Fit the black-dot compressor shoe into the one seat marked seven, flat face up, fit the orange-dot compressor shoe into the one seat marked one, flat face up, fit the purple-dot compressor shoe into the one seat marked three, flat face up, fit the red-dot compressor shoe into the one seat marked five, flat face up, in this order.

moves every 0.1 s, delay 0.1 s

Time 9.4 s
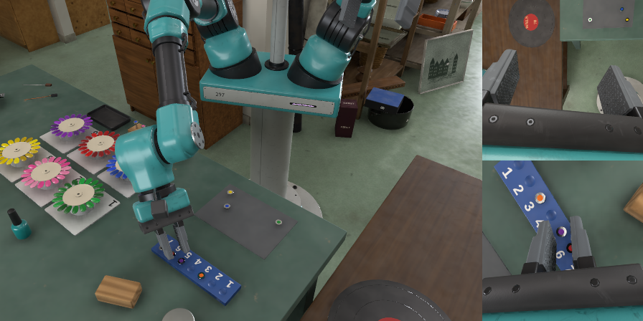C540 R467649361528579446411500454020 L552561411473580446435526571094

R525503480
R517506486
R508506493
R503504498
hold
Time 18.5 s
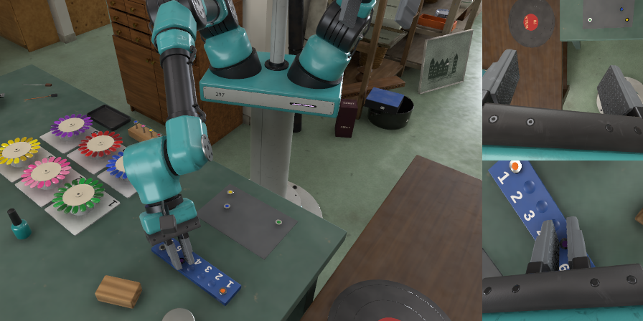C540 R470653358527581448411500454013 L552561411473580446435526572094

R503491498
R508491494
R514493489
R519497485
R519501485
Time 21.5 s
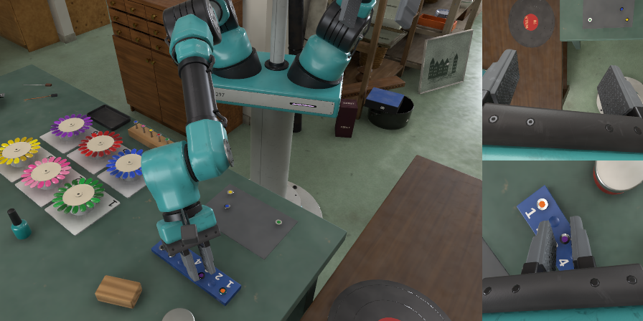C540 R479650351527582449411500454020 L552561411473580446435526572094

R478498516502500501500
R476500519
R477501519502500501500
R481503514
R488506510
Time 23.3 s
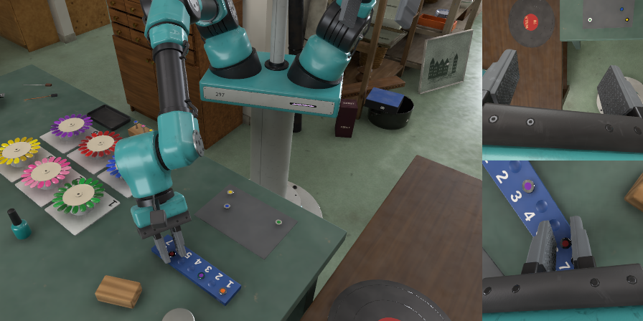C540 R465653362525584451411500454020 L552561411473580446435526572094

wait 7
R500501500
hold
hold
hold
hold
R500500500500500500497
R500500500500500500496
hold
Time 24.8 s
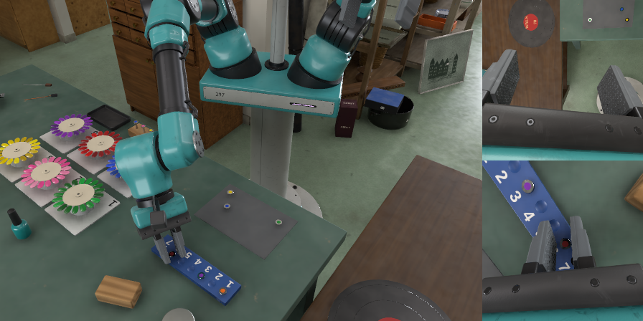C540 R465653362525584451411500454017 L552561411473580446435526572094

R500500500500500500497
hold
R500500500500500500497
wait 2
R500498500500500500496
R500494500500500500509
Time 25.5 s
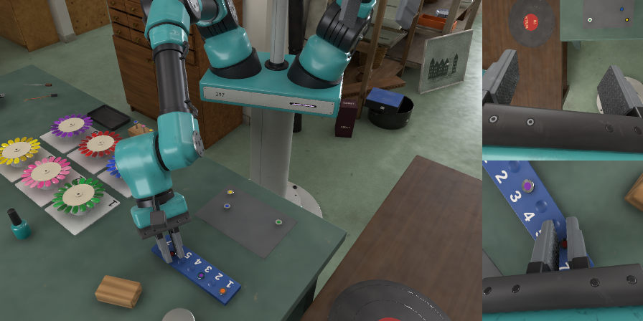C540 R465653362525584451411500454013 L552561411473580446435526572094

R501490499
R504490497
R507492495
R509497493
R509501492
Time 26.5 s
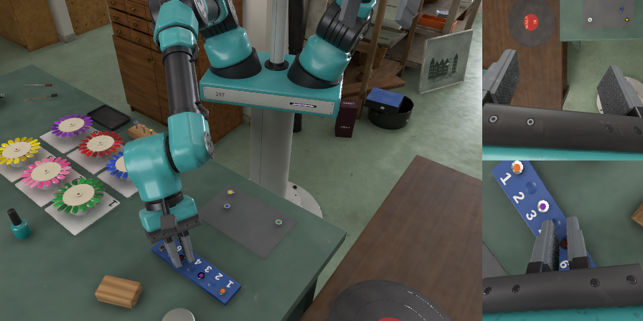C540 R470651358525584451411500454013 L552561411473580446435526572094

hold
hold
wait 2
R500502500
R500504500
R500504500
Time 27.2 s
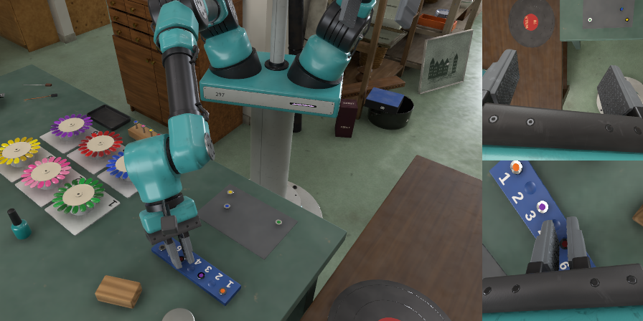C540 R470652358525584451411500454013 L552561411473580446435526572094

R500503500
hold
R500500500500500500510
R500500500500500500507
hold
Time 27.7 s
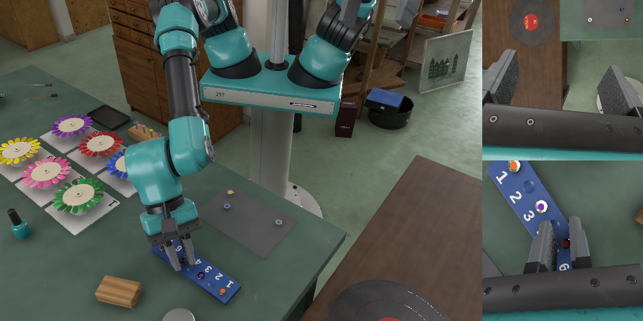C540 R470653358525584451411500454022 L552561411473580446435526572094

hold
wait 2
R500497500
R499493501
R498486504
R496481508499500499540
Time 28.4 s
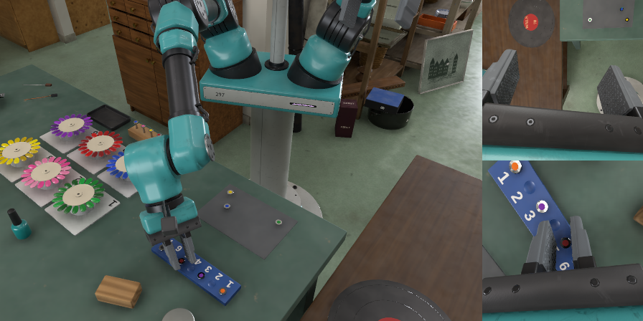C540 R470652358525584451411500454020 L552561411473580446435526572094

R493476513497500498540
R490473518496500498540
R489469522495500498540
R488468524495500497540
R488468523496500497540
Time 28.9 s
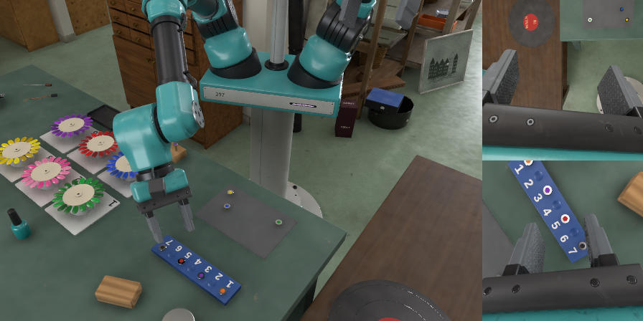C540 R467640365527580447411500454048 L552561411473580446435526572094

R488469521496500497533
R492474515497499498500
R495481510498499499500
R498489505
hold
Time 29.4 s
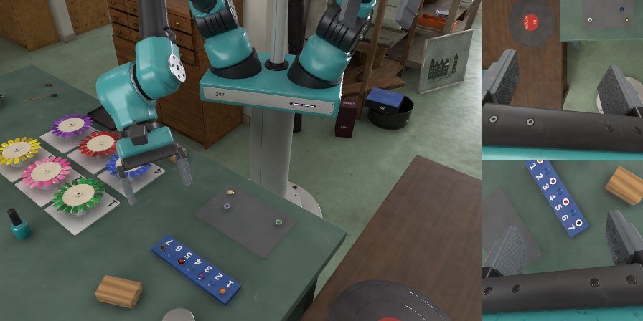C540 R461623376531574441411500454094 L552561411473580446435526572094

hold
hold
hold
hold
hold
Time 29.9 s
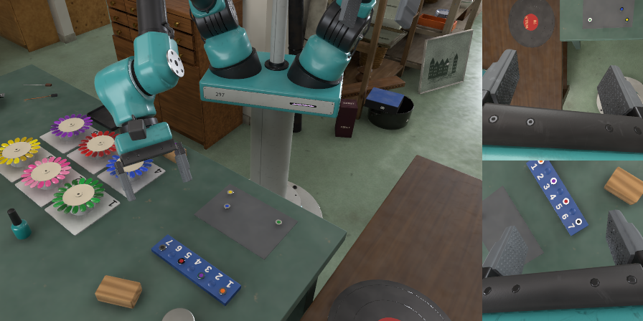C540 R461622376531574441411500454094 L552561411473580446435526572094

hold
hold
hold
hold
hold
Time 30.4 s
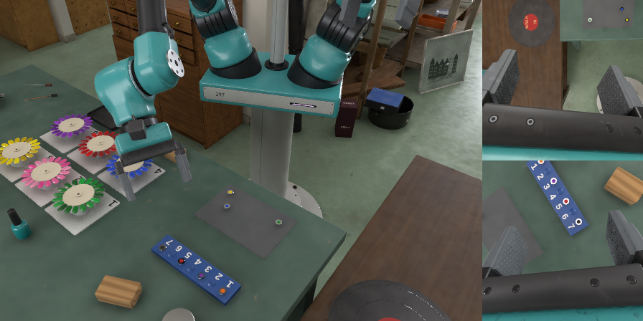C540 R461622376531574441411500454094 L552561411473580446435526572094

done
